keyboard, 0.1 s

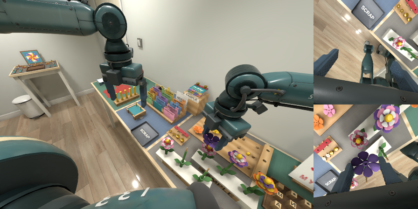R 186 309 205, 1 100 -1, 29 -1 -96, 52. L -99 210 293, 0 100 0, 94 0 -34, 110. Base. Camera 550, 0 62 79, 100 0 0

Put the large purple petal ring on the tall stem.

R> a12 f3 s2 x1
